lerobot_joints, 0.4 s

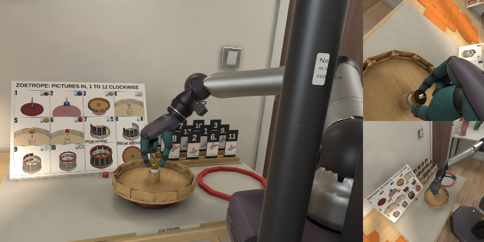R joints 21 75 82 99 -53 49 -40, 419 319 115, -1 0 -100, -25 97 0, 11, tips 15 28 125, 16 63 125, 7 45 69, -10 42 62, -21 41 55. Torso joints 699. Base. Camera -407 314 460, 96 -7 -26, -5 -100 8
{"j1.pos": 21.0, "j2.pos": 74.7, "j3.pos": 81.6, "j4.pos": 98.9, "j5.pos": -52.6, "j6.pos": 48.9, "j7.pos": -39.7, "grip.pos": 11, "thumb_x.pos": 15.4, "thumb_y.pos": 28.3, "thumb_z.pos": 124.7, "index_x.pos": 15.8, "index_y.pos": 63.3, "index_z.pos": 125.5, "middle_x.pos": 6.6, "middle_y.pos": 44.8, "middle_z.pos": 69.2, "ring_x.pos": -10.0, "ring_y.pos": 41.5, "ring_z.pos": 62.2, "little_x.pos": -21.2, "little_y.pos": 40.6, "little_z.pos": 55.5, "t1.pos": 698.5, "forward.pos": 0.0, "left.pos": 0.0, "turn_left.pos": 0.0}

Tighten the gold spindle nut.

{"j1.pos": 21.0, "j2.pos": 74.7, "j3.pos": 81.6, "j4.pos": 99.0, "j5.pos": -52.6, "j6.pos": 48.9, "j7.pos": -39.6, "grip.pos": 18, "thumb_x.pos": 8.8, "thumb_y.pos": 25.1, "thumb_z.pos": 124.0, "index_x.pos": 22.2, "index_y.pos": 67.2, "index_z.pos": 125.6, "middle_x.pos": 6.6, "middle_y.pos": 44.7, "middle_z.pos": 68.4, "ring_x.pos": -10.1, "ring_y.pos": 41.5, "ring_z.pos": 61.8, "little_x.pos": -21.3, "little_y.pos": 40.6, "little_z.pos": 55.0, "t1.pos": 698.5, "forward.pos": 0.0, "left.pos": 0.0, "turn_left.pos": 0.0}
